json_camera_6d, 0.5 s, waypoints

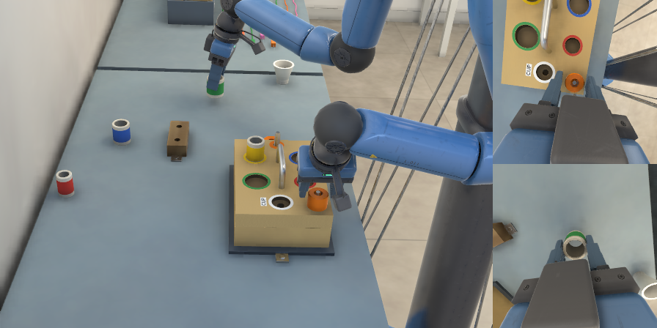R -80 -216 1682, -25 78 58, 20 -54 82, 42. L 132 45 1203, -4 46 89, 100 2 3, 46. Base. Camera 827, 4 -83 -56
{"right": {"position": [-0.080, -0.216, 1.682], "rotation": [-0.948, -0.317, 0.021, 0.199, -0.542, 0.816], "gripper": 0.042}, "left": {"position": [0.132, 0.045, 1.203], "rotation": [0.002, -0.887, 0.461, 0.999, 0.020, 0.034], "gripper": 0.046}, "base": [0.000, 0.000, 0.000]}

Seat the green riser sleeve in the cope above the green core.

{"right": {"position": [-0.049, -0.183, 1.535], "rotation": [-0.953, -0.235, -0.190, -0.026, -0.561, 0.827], "gripper": 0.033}, "left": {"position": [0.070, 0.026, 1.172], "rotation": [0.002, -0.896, 0.445, 0.999, 0.020, 0.035], "gripper": 0.046}, "base": [0.000, 0.000, 0.000]}
